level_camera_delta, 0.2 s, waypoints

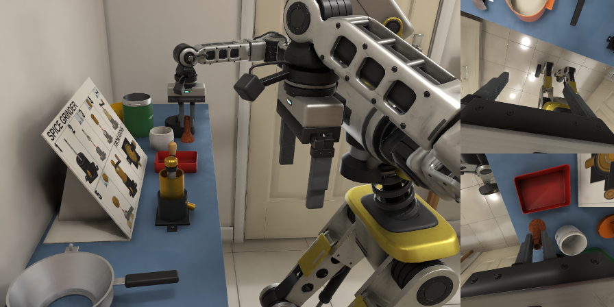R -123 473 1199, 0 100 0, -100 0 -8, 18. L 101 269 495, 0 100 0, -17 0 99, 110. Base. Camera 589, 1 43 90, 100 -2 0

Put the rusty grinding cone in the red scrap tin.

R486489457500500500482 L500500500 B500500500
